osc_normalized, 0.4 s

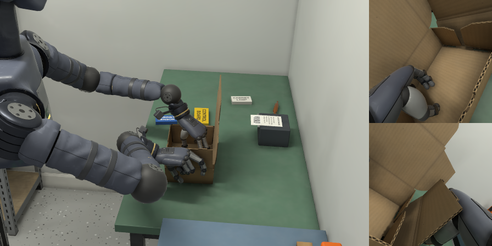R 524 9 874, 49 -13 -86, 83 -23 50, 62, tips 15 8 125, 24 85 125, 6 85 125, -10 41 66, -22 39 59. L 576 211 817, 1 1 -100, -72 70 0, 39, tips 14 -20 124, 23 -72 125, 6 -74 125, -10 -41 65, -21 -39 59. Base. Camera 240 -1197 1785, 18 84 -50, 98 -20 2

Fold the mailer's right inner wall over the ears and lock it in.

[0.052, 0.219, 0.150, -0.007, -0.029, 0.061, -0.29, 0.000, 0.000, 0.000, 0.000, 0.000, 0.000, 0.000, 0.000, 0.000, 0.000, 0.000, 0.000, 0.000, 0.000, 0.000, 0.000, 0.000, 0.000, 0.000, 0.000, 0.000, 0.17, 0.000, 0.000, 0.000, 0.000, 0.000, 0.000, 0.000, 0.000, 0.000, 0.000, 0.000, 0.000, 0.000, 0.000, 0.000, 0.000, 0.000, 0.000]
